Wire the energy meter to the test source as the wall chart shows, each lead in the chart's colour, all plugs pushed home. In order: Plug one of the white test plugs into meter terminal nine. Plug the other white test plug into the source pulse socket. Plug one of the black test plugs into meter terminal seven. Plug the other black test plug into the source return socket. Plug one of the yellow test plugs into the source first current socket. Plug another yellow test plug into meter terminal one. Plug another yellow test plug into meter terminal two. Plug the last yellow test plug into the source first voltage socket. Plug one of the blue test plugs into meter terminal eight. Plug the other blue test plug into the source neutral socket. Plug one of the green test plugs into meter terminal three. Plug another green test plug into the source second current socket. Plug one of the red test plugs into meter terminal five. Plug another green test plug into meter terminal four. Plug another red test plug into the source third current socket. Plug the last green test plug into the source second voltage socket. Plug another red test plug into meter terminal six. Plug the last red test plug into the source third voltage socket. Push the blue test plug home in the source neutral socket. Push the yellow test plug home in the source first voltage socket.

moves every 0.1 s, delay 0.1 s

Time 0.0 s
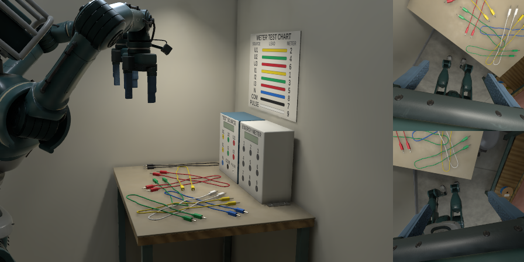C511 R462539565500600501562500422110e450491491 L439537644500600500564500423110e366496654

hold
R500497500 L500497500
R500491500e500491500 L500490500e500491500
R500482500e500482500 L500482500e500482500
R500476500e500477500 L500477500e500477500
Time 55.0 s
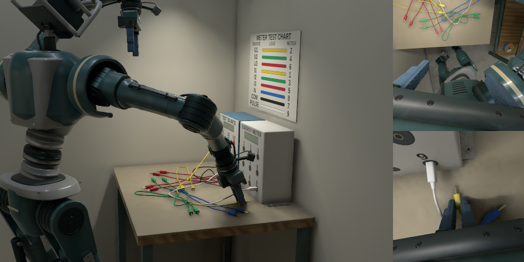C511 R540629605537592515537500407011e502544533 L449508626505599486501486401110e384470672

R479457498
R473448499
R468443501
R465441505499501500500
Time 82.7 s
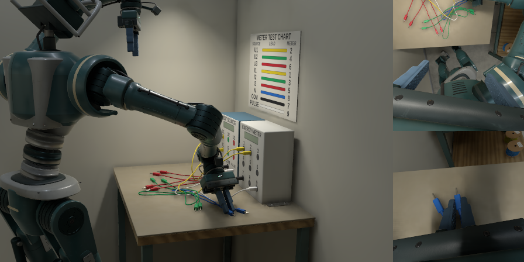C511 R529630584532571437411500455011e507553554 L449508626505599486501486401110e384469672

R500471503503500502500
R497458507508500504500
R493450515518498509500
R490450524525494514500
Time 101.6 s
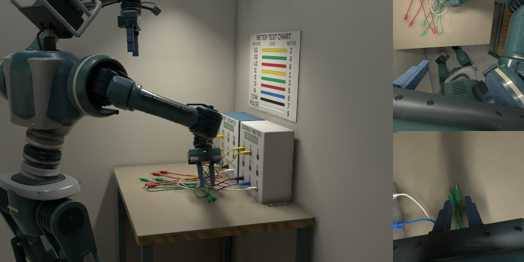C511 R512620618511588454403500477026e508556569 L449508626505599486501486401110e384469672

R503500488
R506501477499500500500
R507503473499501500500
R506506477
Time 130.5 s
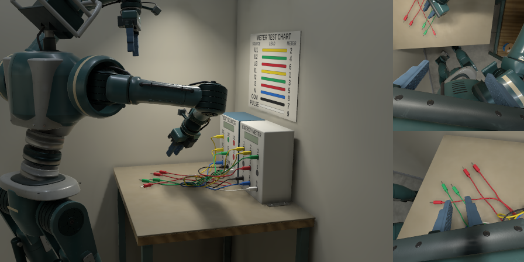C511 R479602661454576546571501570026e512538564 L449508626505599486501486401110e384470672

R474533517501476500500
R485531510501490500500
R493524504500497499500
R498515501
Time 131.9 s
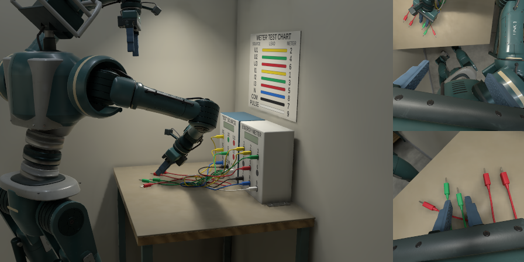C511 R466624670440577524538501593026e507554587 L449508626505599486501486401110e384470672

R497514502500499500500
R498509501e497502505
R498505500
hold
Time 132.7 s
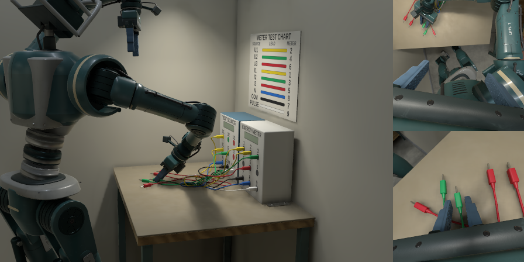C511 R465630670440577523536500593023e505557589 L449508626505599486501486401110e384469672

hold
hold
hold
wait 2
R499494498
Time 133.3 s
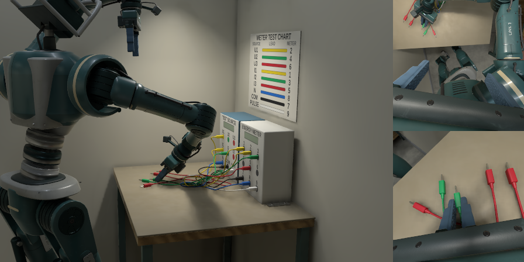C511 R465630671440577524537500593011e505557589 L449508626505599486501486401110e384469672

R500484497
R504467497
R509453493e511475485
R519445485500504500500e513470473
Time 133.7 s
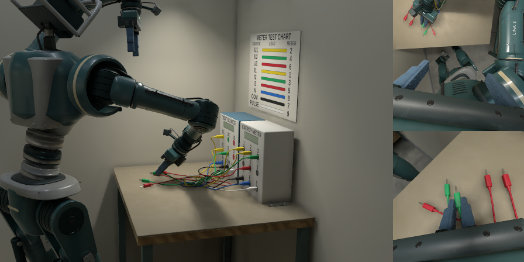C511 R466621669440577523537500593011e507553587 L449508626505599486501486401110e384469672

R528446477500510501500e512470458
R536454471500524501500e508471438
R539464469500538501500e500476427
R536476472500544501500e493481430
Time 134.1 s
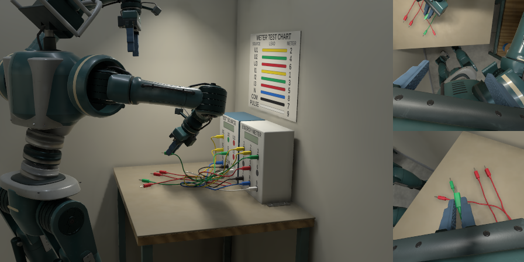C511 R479600659448577538560500580011e512540569 L449508626505599486501486401110e384469672

R531486477500545501500e489484444
R525493482500541501500
R521496486500537501500
R519498487500536501500
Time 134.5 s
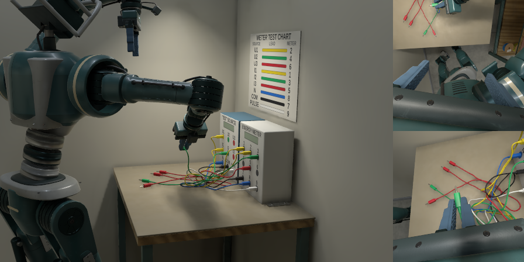C511 R492594649481576562596500530011e508534544 L449508626505599486501486401110e384470672

R519499487500536500500
R519500488499537500500e496510492 Le501500500
R520501489500538500500e498515499
R523503489500543500500e503518510
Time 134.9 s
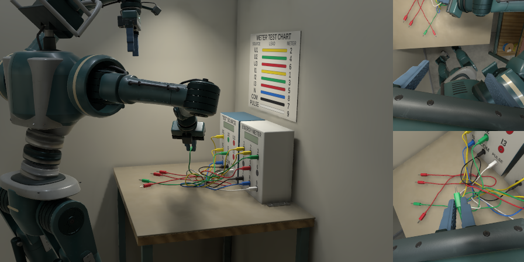C511 R499593644515576563597500477011e504535537 L449508626505599486501486401110e384469672

R526503489501549499500
R528505489501552499500
R531507489500552499500
R539512492500541499500
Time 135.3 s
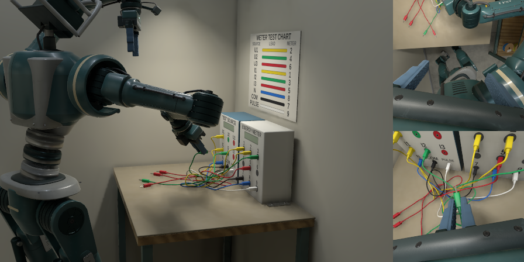C511 R510595639554575539558501419011e507543545 L449508626505599486501486401110e384469672

R548517497500527499500
R549516503500514500500e502501510
R544511509
R529511514
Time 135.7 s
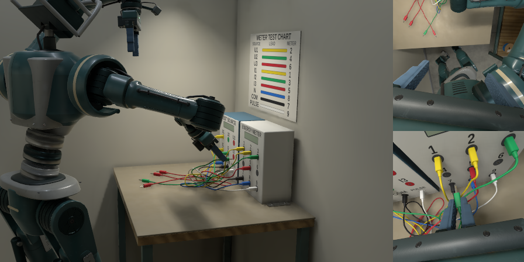C511 R530601639565574517526500403011e509548555 L449508626505599486501486401110e384469672

R515515516
R505514514
R500510509
R499504505
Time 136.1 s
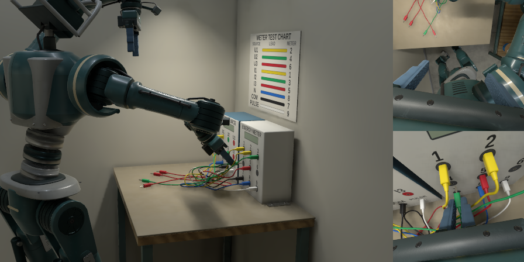C511 R536606644565574518526500403011e509550561 L449508626505599486501486401110e384469672

hold
R500500501
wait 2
R501500500500501500500
R503499501
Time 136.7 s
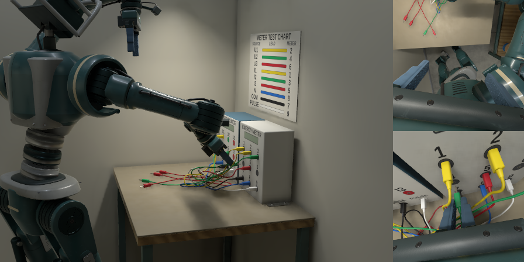C511 R535607645564574518526500404011e509551562 L449508626505599486501486401110e384469672

R505499502500501500500
R507500503
R509500503
R511500503
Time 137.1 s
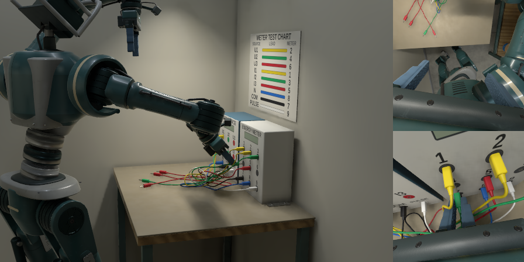C511 R538607646565574517525500403011e509551563 L449508626505599486501486401110e384469672

R514501503
R515500504
R515500504
R516501504
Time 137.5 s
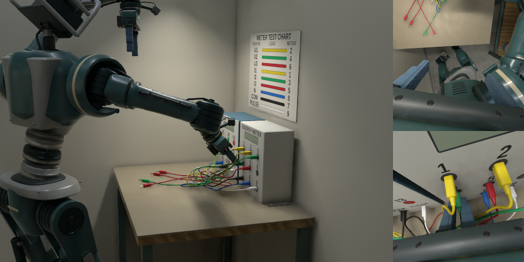C511 R541607647564575517525500403011e509551564 L448508626505599486501486401110e384469672

R516501503
R514501503
R506501501
R500501499
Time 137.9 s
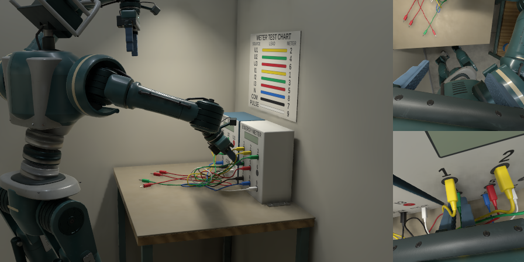C511 R542607647564575517525500403011e509551564 L448508626505599486501486401110e384469672

R498501499
hold
R498500499
hold
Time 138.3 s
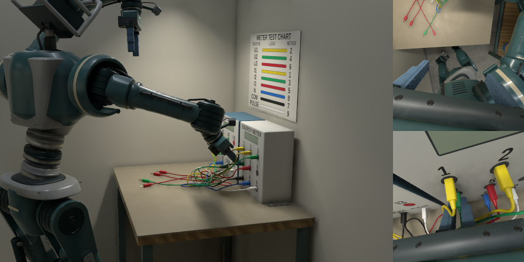C511 R542607647565574517525501403011e509552564 L449508626505599486501486401110e385469672

R498500499500500501515
hold
hold
hold
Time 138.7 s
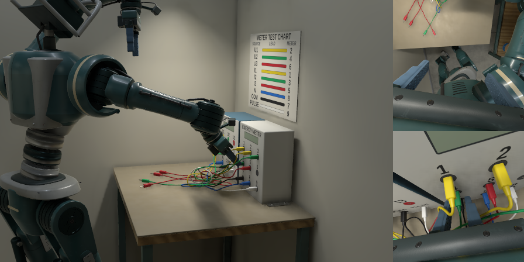C511 R541607647564574518525501403026e509551563 L449508626505599486501486401110e384469672

R500500500
R496496499
R490491498
R477484498499498500500e502492498
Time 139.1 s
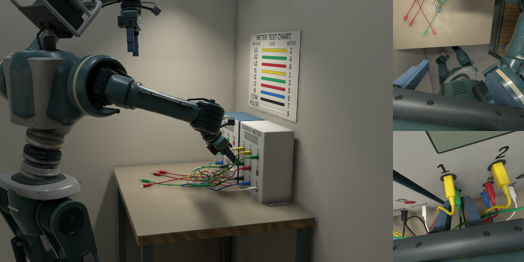C511 R540606647564575517525501403026e509551563 L449508626505599486501486401110e384469672

R463479498499495500500
R452480500499480501500
R448485502499462502500
R452491502498452503500
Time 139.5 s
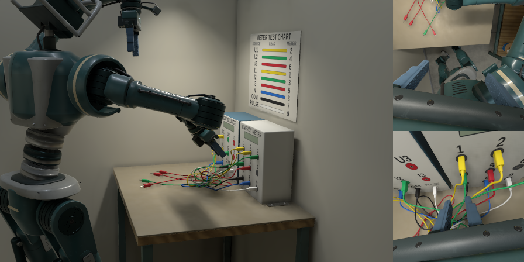C511 R523598647559575529545500411026e510548560 L449508626505599486501486401110e384469672

R458496502498450503500
R463499504498451502500
R468500504498454502500e496483481
R473500504498456501500
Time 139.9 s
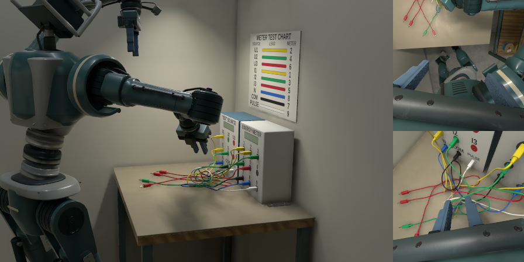C511 R506596648524579557592500462026e507542544 L449508626505599486501486401110e384469672

R475500504498457500500
R476503504497459500500
R476503504497458500500
R475504504498456499500
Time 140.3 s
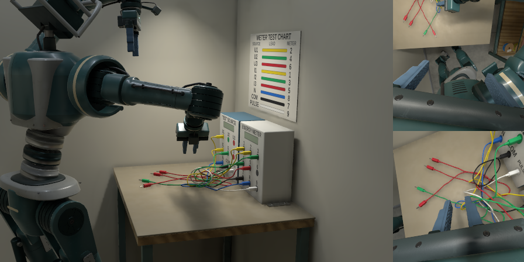C511 R495597649486582556597500523026e507538543 L449508626505599486501486401110e384470672

R473505504498454498500
R472507504498451498500
R471508505498449497500e507507548
R471509504499449497500
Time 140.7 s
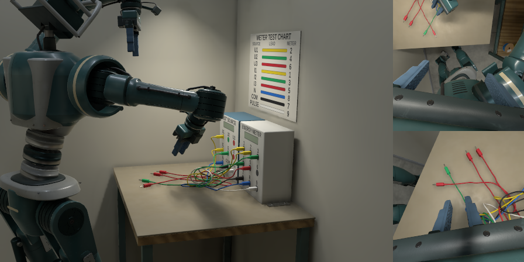C511 R483599651456584532559500581026e510541556 L449508626505599486501486401110e384470672

R472510504500450497500
R472513504500450496500
R471517505501451496500e491507557
R470521506501452497500e486507556
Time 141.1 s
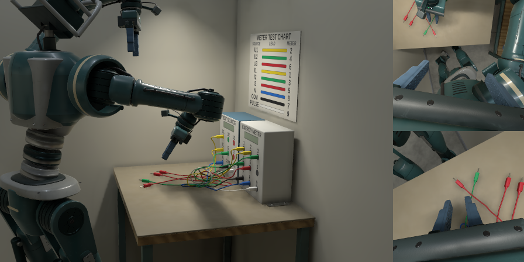C511 R473604653449586498497500600026e510545579 L449508626505599486501486401110e384470672

R473526505501462497500
R477531504501476498500
R485528502501489499500
R493520501
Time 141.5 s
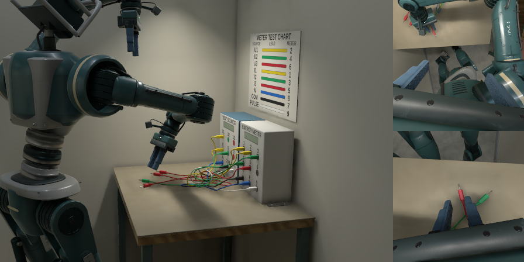C511 R460616655461588472443501582026e504550599 L449508626505599486501486401110e384470672

R499511500501500500500
hold
hold
hold
R499506499
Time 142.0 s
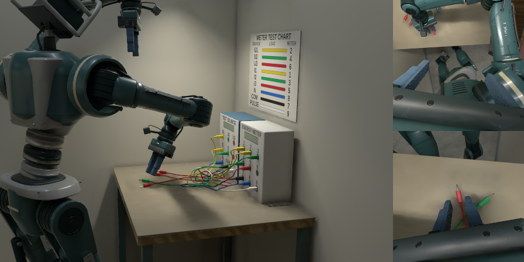C511 R459620655462588473442500582026e503553600 L449508626505599486501486401110e384470672

R497512498
R496518497
R496520497500499500500
R497518497
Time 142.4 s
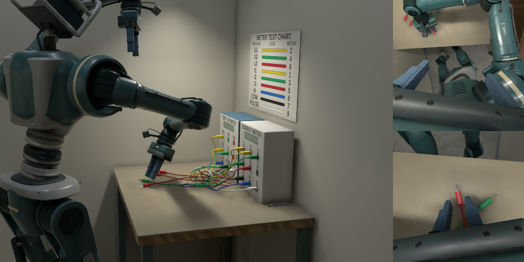C511 R458625654462588473442500582026e502555600 L449508626505599486501486401110e384470672

R498513497e498504501
R498509498e499501501
R499504500
R500502500
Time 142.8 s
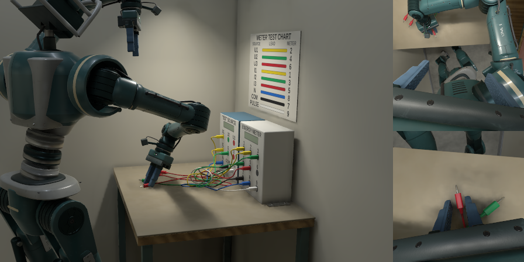C511 R457631653462588472441500581026e501558601 L449508626505599486501486401110e384469672

hold
R500502500500500500474
hold
hold
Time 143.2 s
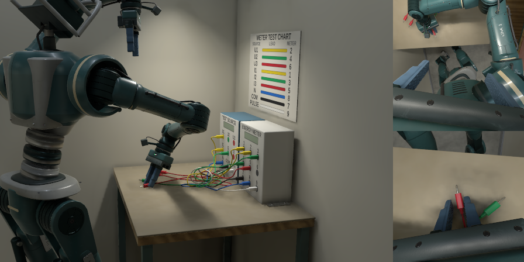C511 R458631653462588472441501581018e501558601 L449508626505599486501486401110e384469672

hold
hold
hold
R499494501
R500485501
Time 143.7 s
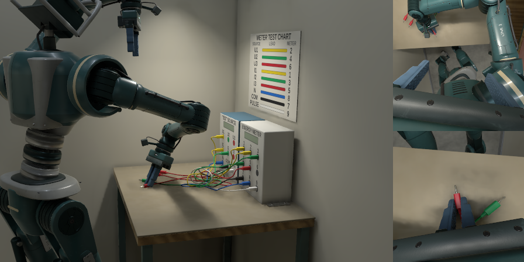C511 R457631653462588472441501581011e501558601 L449508626505599486501486401110e384469672

R504468501
R508455501500502500500
R517448504500512500500e514474485
R525448506499525501500e516473476
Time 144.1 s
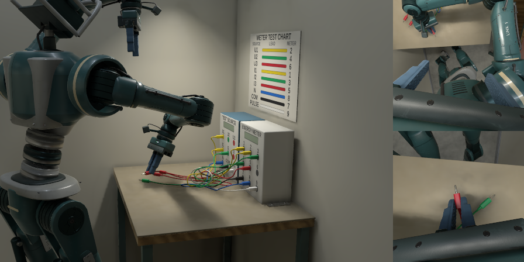C511 R460616654462589474444500583011e503552599 L449508626505599486501486401110e384469672

R528458507499537501500e515480466
R526472506499545501500e513486459
R524482505499549501500
R523486505500550500500
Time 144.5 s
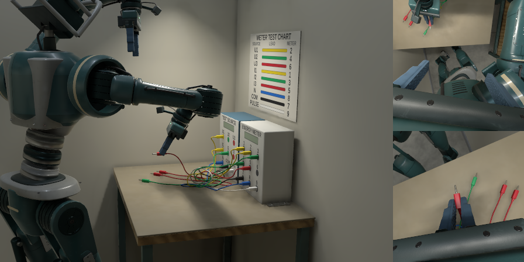C511 R471600656453588499499500600011e510543585 L449508626505599486501486401110e384470672

R522489505500550500500
R522492505500551501500
R522495506500550501500e500492472
R521496505499549501500e500489478
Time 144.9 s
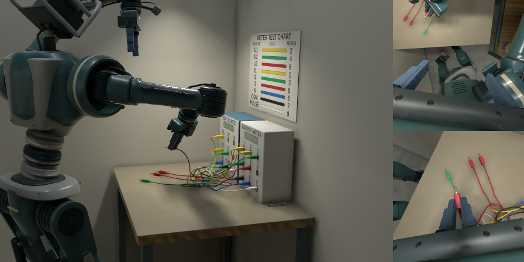C511 R481596658465588532567500574011e512541568 L449508626505599486501486401110e384470672

R521497505499549501500
R522498505500548501500
R522499506500548500500
R523501505500548500500
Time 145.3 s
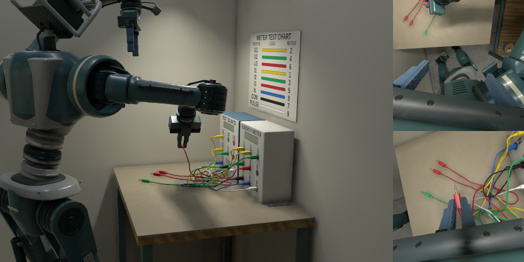C511 R490594661494587548599500511011e511538561 L449508626505599486501486401110e384470672

R524502506500549500500
R526503507500550500500
R529506507500551500500e499507535
R532508508500550500500e497506539
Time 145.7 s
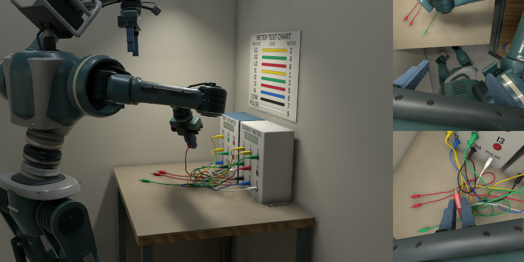C511 R501595663528587540581500442011e512540569 L449508626505599486501486401110e384470672

R539512510500546500500e495508538
R545517511500541500500e493510535
R544520510500527500500
R537520509
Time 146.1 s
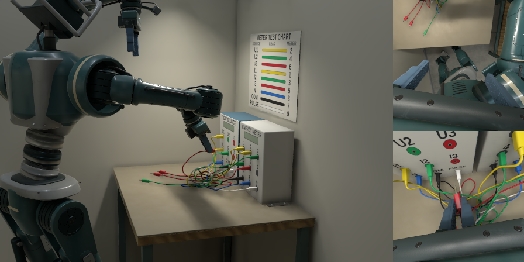C511 R518601668547587515530500405011e510544585 L449508626505599486501486401110e384470672

R527516507501502500500
R516511504
R508506502
hold
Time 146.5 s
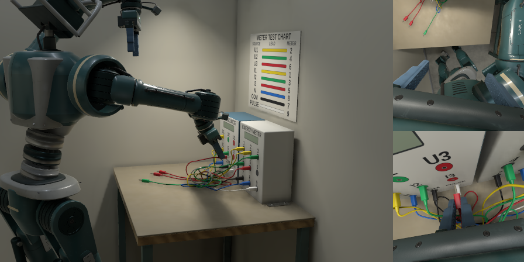C511 R528607670547587513525500403011e508547589 L449508626505599486501486401110e384469672

hold
R502500501500499499500
R504499502
R506499503500500499500
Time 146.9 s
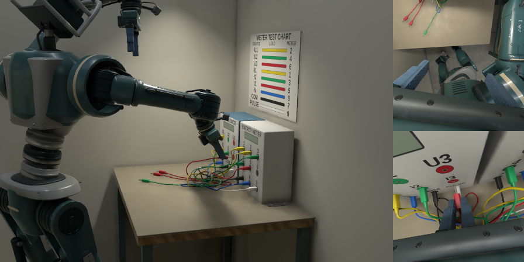C511 R529607670548587513526500404011e508547589 L449508626505599486501486401110e384469672

R507499503
R509500503
R511500503
R513500503
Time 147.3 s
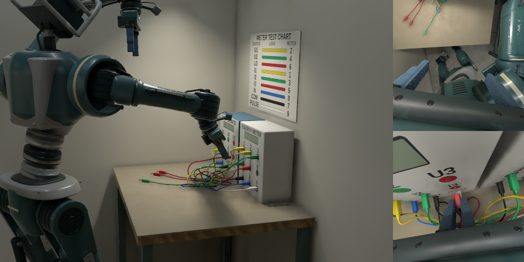C511 R533607672548587513526500403011e508547590 L449508626505599486501486401110e384469672

R515500504
R514500504
R514500504
hold
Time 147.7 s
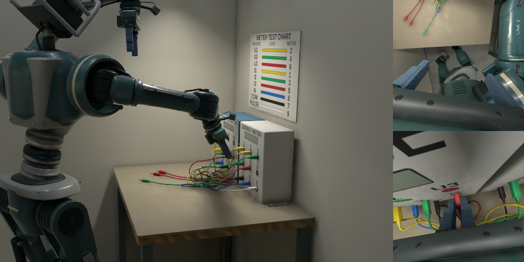C511 R535607672547587512526500403011e507547591 L448508626505599486501486401110e384469672

R511500503
R505500501
R499500499
R498500499
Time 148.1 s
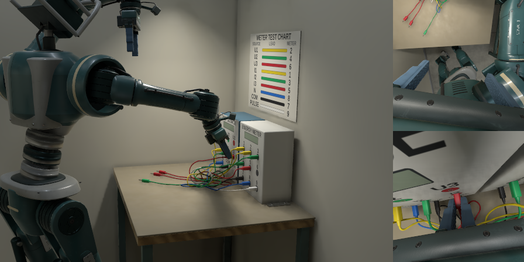C511 R535607672548587513526500404011e508547591 L449508626505599486501486401110e384469672

R498500499501500499500
hold
hold
R498500499499500500515
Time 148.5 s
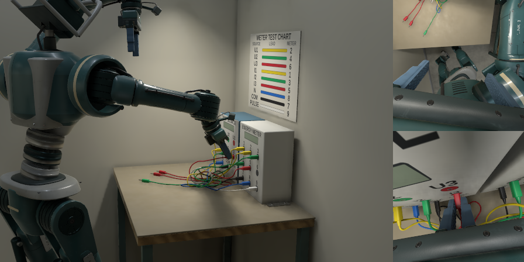C511 R535607672549586514526501404011e508547590 L449508626505599486501486401110e385469672

hold
hold
hold
R499499500
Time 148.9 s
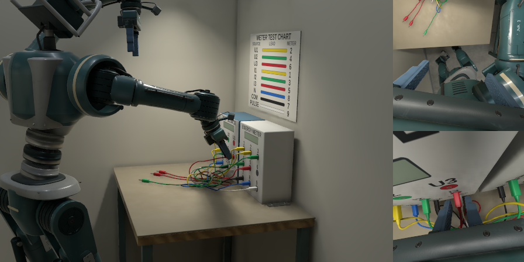C511 R535607672549586513526500404026e508547590 L449508626505599486501486401110e384469672

R494495499e502493498
R487489497e503491496
R473482495500498500500
R459478494500493501500
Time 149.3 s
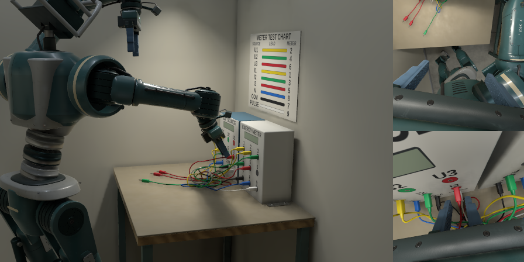C511 R530604671549586514527500404026e508545590 L449508626505599486501486401110e384470672

R447480493500477501500
R440485493500460501500
R443492494500451501500e505494469
R448498496500449501500e504493471
